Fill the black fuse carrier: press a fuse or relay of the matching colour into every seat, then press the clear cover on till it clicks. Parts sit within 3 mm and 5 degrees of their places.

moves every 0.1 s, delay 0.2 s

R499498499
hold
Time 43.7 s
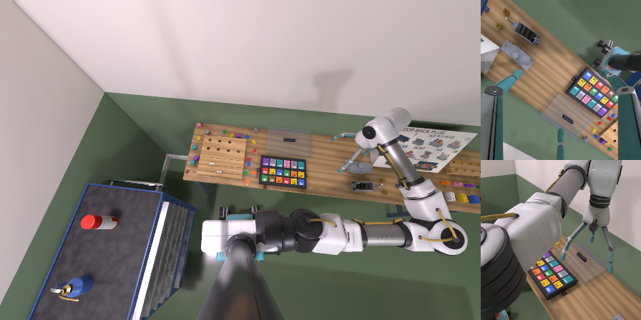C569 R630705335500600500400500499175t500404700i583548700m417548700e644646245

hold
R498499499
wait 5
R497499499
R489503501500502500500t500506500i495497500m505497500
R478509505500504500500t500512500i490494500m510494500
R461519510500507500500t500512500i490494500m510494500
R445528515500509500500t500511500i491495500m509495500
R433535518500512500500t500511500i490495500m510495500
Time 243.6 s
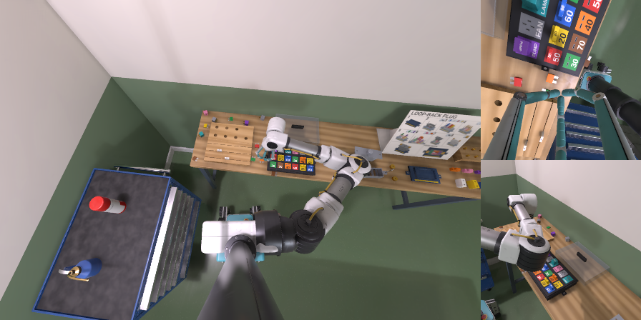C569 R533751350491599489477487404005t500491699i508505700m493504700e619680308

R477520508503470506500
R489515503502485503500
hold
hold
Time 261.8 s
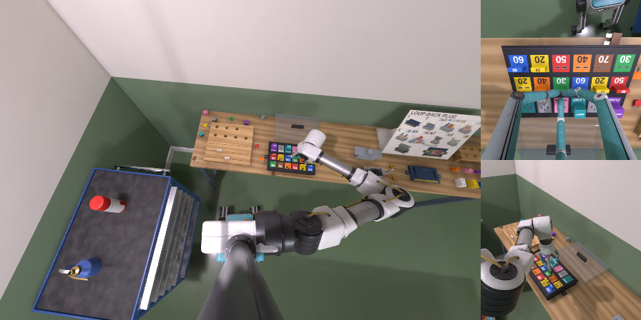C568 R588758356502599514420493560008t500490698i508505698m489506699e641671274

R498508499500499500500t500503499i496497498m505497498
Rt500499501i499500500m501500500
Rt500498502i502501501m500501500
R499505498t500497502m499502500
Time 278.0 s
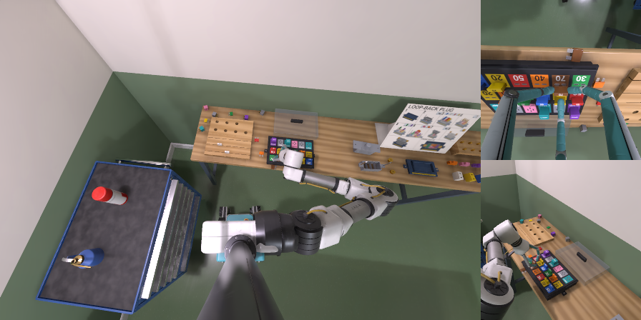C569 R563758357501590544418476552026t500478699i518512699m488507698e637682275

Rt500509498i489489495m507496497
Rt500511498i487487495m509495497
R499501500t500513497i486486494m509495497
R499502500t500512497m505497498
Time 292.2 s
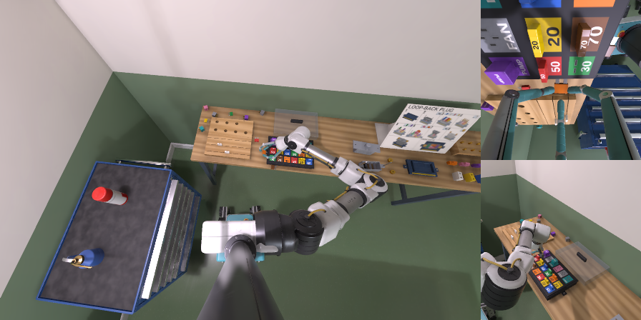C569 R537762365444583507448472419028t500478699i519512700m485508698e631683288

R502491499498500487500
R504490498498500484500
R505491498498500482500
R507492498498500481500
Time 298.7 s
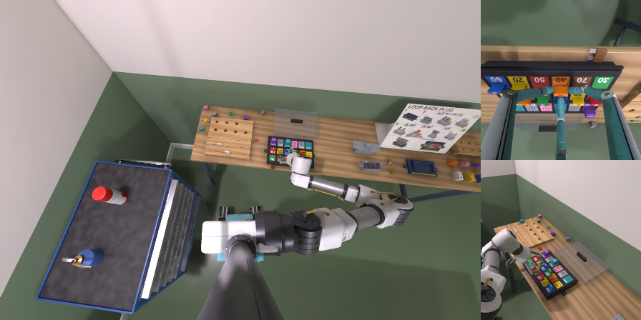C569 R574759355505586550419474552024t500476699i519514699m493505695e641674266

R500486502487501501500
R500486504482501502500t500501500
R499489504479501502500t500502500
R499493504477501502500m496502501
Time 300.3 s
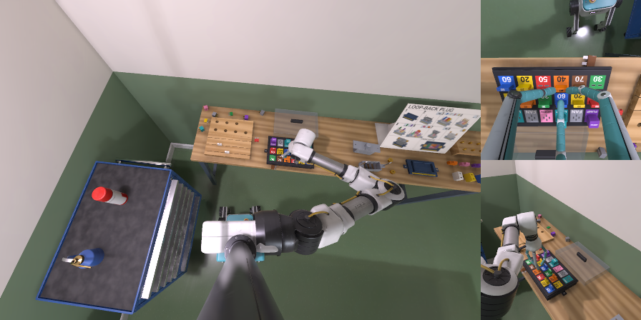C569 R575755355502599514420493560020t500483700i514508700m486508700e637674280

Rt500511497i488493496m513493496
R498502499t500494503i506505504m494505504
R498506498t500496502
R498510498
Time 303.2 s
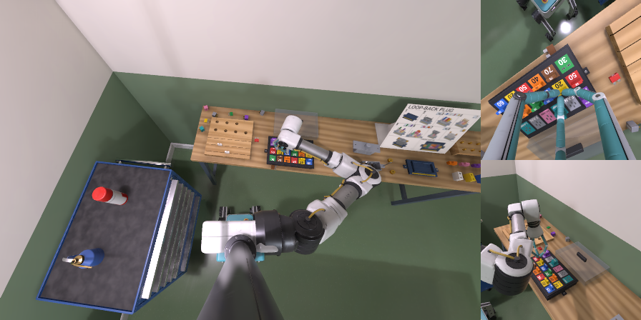C569 R562749365505600507469495595005t500491699i508504700m492504699e626682297

R458507532497555498500
R456508532498557497500e450511544
R456509532499558496500e450503542
R456509532500558495500e451494540
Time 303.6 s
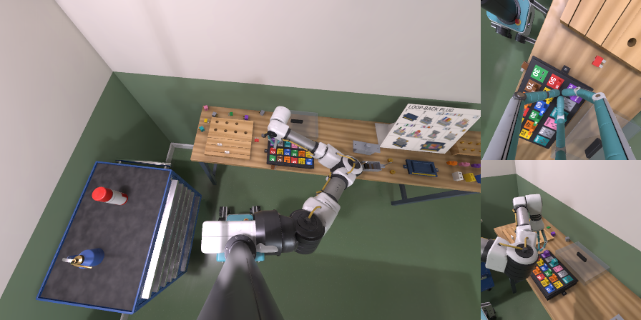C569 R551750373508600500521499598005t500491699i508504700m492504699e614687309

R457509532500557494500e449492537
R459508531501555493500e447496533
R463509527501549493500e449501526
R473513519501536495500
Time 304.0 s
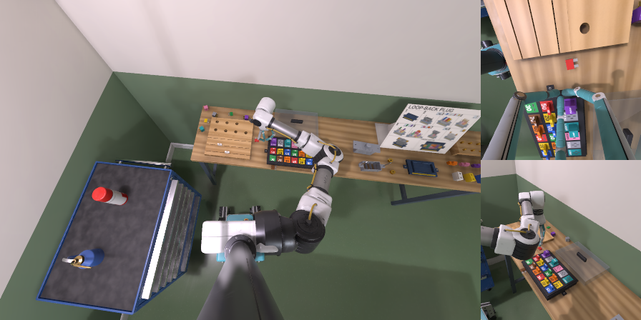C569 R538754383511599492576497565005t500491699i508504700m492504699e597687323

R484515510501522497500
R493511504
hold
R499501499
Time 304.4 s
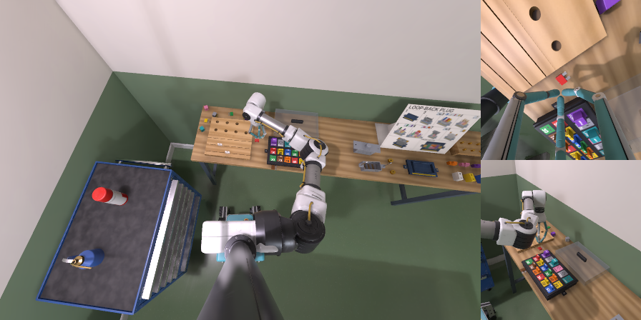C569 R531758389512598487595492531005t500491699i508504700m492504699e584687330

hold
hold
R499508499
R499518499
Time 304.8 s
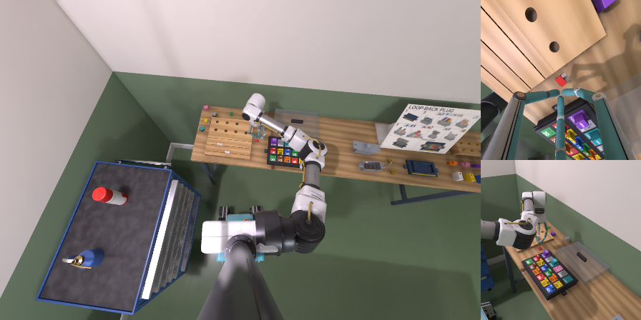C569 R530759390512598488595492529005t500491699i508504700m492504699e583688330

R499527499
R499529499
R499525499501500499500
R499519499
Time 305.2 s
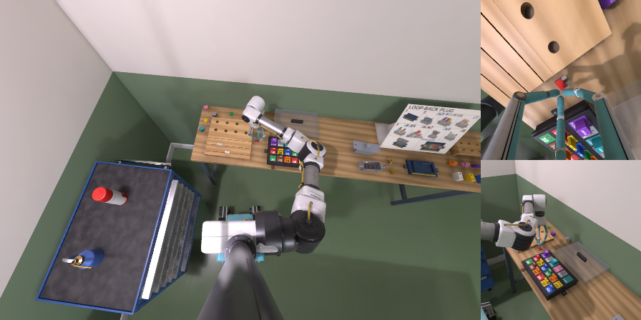C569 R530765390512598488595492529005t500491699i508504700m492504699e582690329

R502510500
R505505501
R508503502
R511502503t500500501
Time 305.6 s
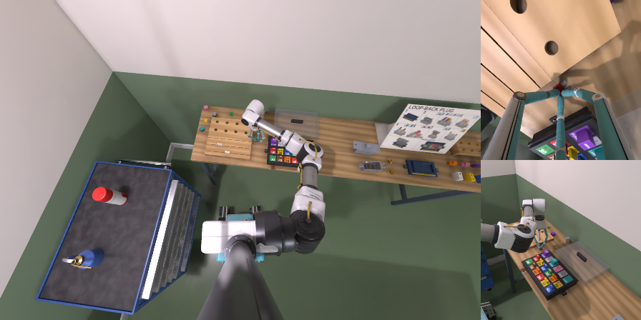C569 R531771390513598489595491529004t500491699i507504699m492504699e581693329

R511502503t500499501i502502501
R510502503
R507501501t500497501i503502501
R503499500
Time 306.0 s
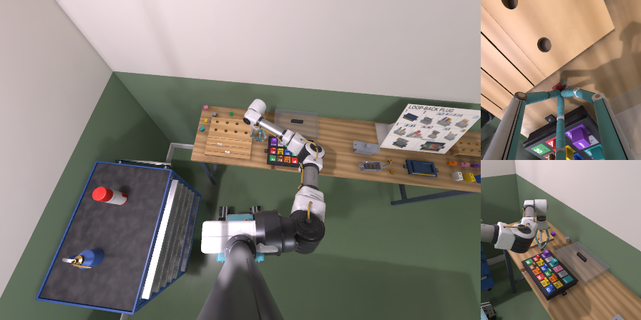C569 R534771392513599489595491529003t500493699i506504699m492504699e582693329

R501494499t500497502
R500489498t500497502i503501502
R499489498i501500500
Rt500501499
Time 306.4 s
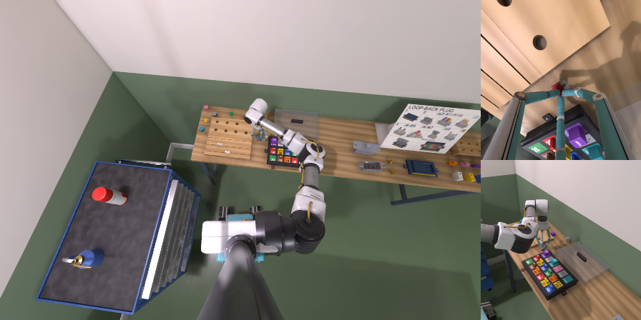C569 R535770392513598489595491529006t500490700i509505700m492504699e583693328

R499496499i498499499
Re500496501
hold
hold
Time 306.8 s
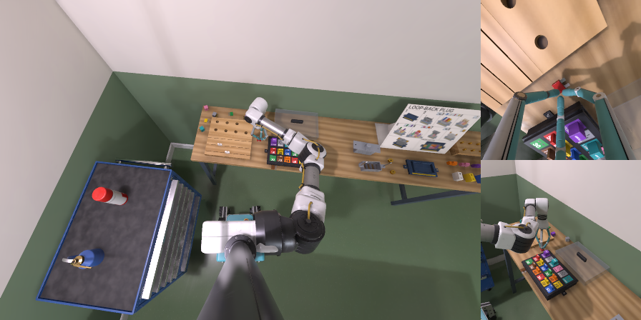C569 R535768392513598488595491529006t500491700i508505699m492504699e583692328

hold
R499489499499504500500t500494500i505503500m495504500
R499481498499510500500t500489500i510506500m490506500
R498476497496526500500t500485500i514508500m486508500
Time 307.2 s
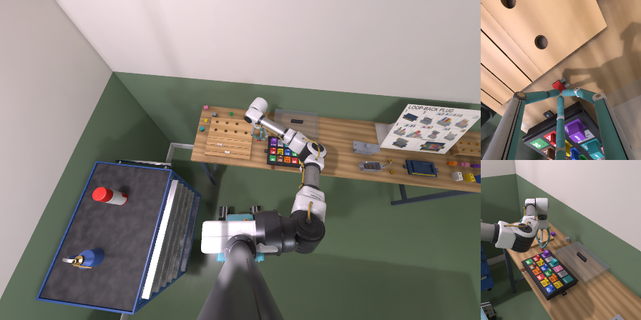C569 R535768392513598488595491529006t500490700i508505699m492504699e583691328

R498480495493542499500t500488500i512507500m488507500
R497484495489554497500t500493500e485497507
R497489495488556496500e484498507
R497497495489546495500e485499506
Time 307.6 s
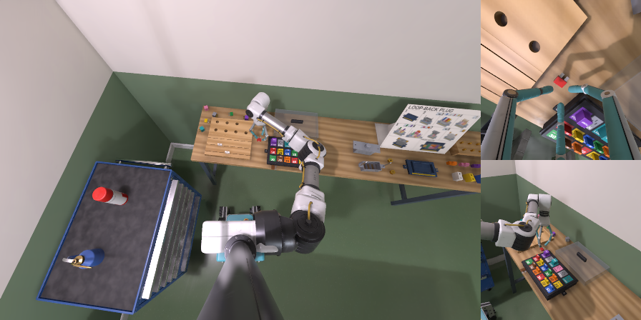C569 R534761390507597478599491491042t500473700i524514699m476514699e581690330

R498504496492533496500
R498507496495519497500
hold
hold
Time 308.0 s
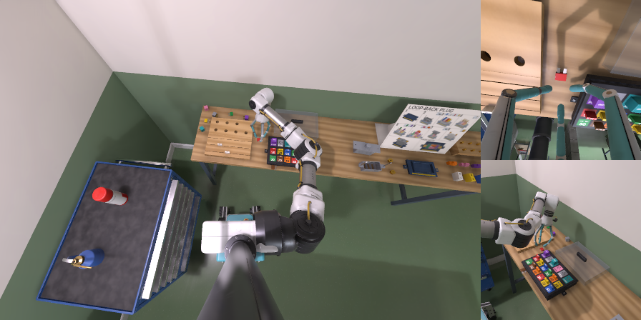C569 R533761389499594466586484451043t500472700i524514699m476514699e577690331

R499499499
hold
hold
R499507499500502500500
R498515498500504500500
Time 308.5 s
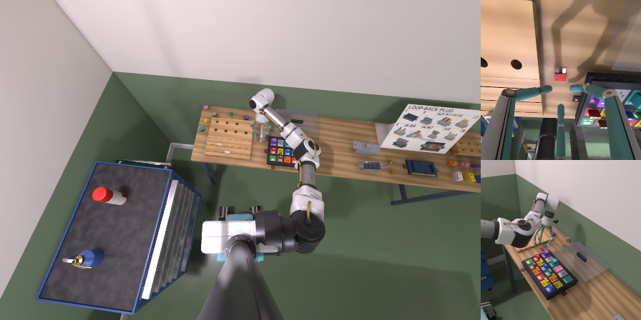C569 R533762388498594466584483449043t500472700i524514699m476514699e577691331

R498521498
R498521498501503500500
R499519499
R500517498
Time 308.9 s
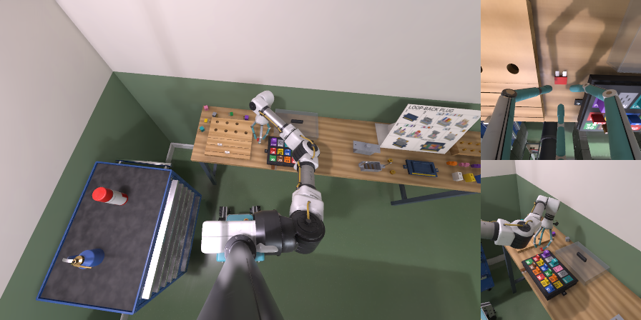C569 R533767388497594466583483446043t500472700i524514699m476514699e576692330

R499511499
hold
R499501499
hold
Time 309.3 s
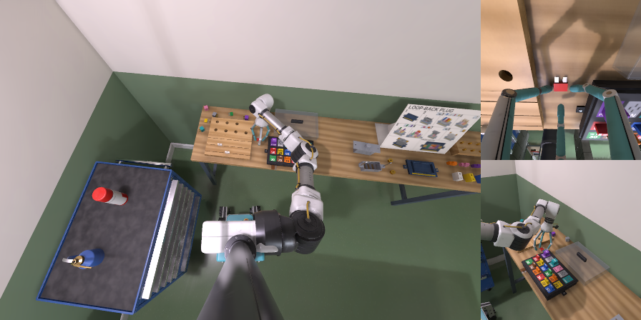C569 R533772388497594466582483445043t500473699i524515699m476514699e575695330

Rt500498500i500499500
hold
R499501498t500504500i497497500m504498500
hold
R499500497i497497500m504498500
Rt500503500i497498500m503498500
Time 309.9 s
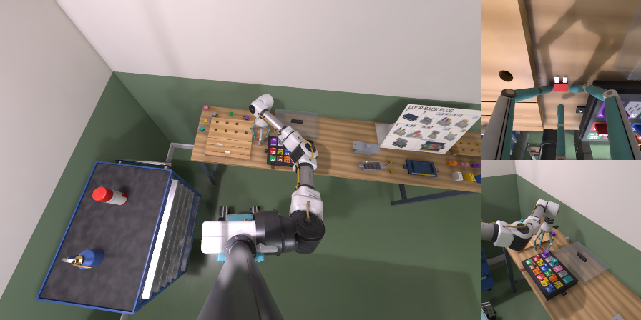C569 R533772389497594467582483445041t500473699i523514699m476514699e575695330

Rt500501500i500499500m501499500
Rt500503499i496497499m504497499
hold
Rt500503499i496497499m504498499
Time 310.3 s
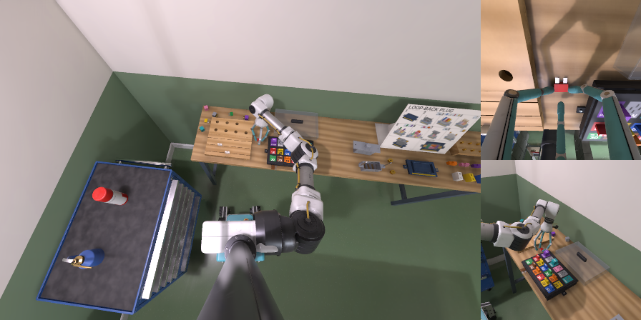C569 R533772388497594467582483445033t500478699i520512699m481511699e575695330

R499498498
R499489499
R500477499
R504459498500498499500
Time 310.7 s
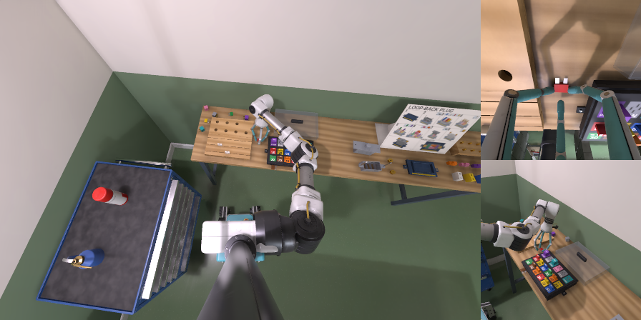C569 R533772388497594466582483445029t500478699i519512699m485509698e575695329

R511447497501494499500e521473505
R525444493502487498500e534460504
R540450489503479496500e545448501
R556464484502472494500t500503500i497495499e550444495
